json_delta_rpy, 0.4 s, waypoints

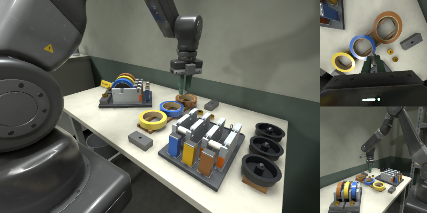R 544 -71 110, 0 0 -100, 75 -66 0, 15. Base. Camera 21 -290 331, 75 47 -46, 54 -84 1

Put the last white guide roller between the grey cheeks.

{"arm": {"position": {"x": -121.6, "y": -83.5, "z": 12.7}, "rotation": {"roll": 0.0, "pitch": 0.1, "yaw": 20.0}, "grip": 0.00}}
